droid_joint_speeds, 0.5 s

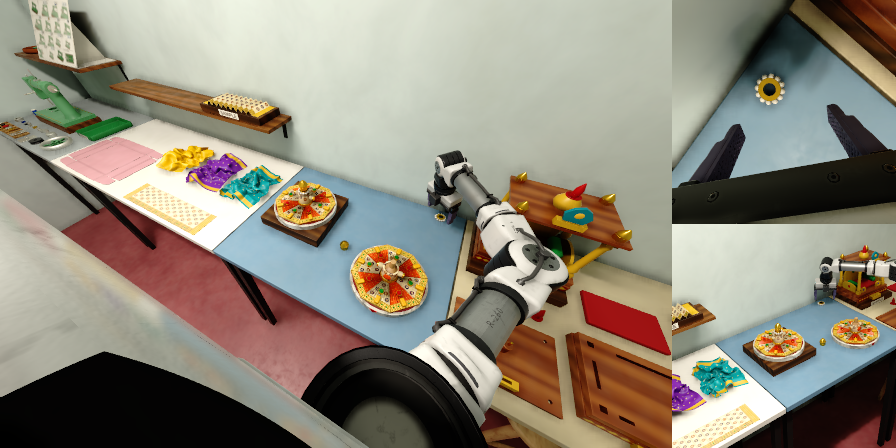R joints 31 85 -90 64 70 -83 -107, 932 -28 869, 21 -17 -96, -63 -78 0, 92. Torso joints 658. Base. Camera 240 37 1448, 59 31 -74, 47 -88 0

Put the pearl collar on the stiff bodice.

[-0.22, -0.03, 0.02, -0.46, -0.06, 0.10, -0.08, 0.17, 0.000, 0.000, 0.000, 0.000]
